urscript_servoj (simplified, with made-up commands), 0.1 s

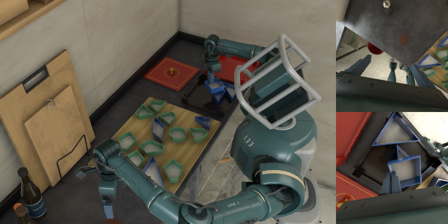R joints 109 108 -109 89 -92 93 132, 246 -626 89, -5 8 -100, -50 86 9, 2. L joints 115 40 -103 79 108 -97 38, 522 246 271, 0 0 -100, 0 -100 0, 110. Torso joints 318. Base. Camera 268 979 1301, 9 -74 -66, -99 -12 0
right: servoj([1.9039, 1.8912, -1.8965, 1.5565, -1.6144, 1.6281, 2.3001])
right: rq_move(250)
left: servoj([2.0157, 0.7022, -1.8026, 1.3861, 1.8902, -1.6933, 0.6646])
left: rq_move(0)
set_torso([0.318])
set_base([0.000, 0.000, 0.0000])

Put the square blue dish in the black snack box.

right: servoj([1.9010, 1.8745, -1.8986, 1.3876, -1.6114, 1.6091, 2.2506])
right: rq_move(255)
left: servoj([2.0162, 0.7019, -1.8026, 1.3852, 1.8904, -1.6941, 0.6640])
